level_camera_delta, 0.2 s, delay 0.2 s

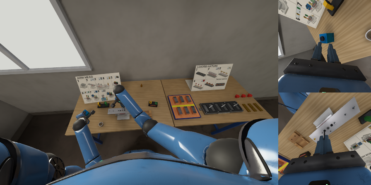R -137 718 395, 0 100 0, -90 0 43, 4. L -459 746 315, -40 71 58, 42 71 -57, 22. Base. Camera 889, 0 80 60, 100 0 0

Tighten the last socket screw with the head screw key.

R499499500500394500496 L500500500 B500500500
